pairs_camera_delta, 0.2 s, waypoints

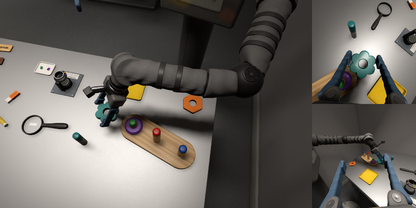R -213 -373 739, 50 81 -31, -86 44 -26, 124. L -201 31 766, -47 53 71, -33 -85 42, 81. Camera 1643, -1 -43 -90

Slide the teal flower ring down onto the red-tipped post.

R: position x=+0 y=+0 z=+0 | L: position x=+45 y=-1 z=-51 rotation rx=+0.3 ry=+3.0 rz=+5.2 grip=-15
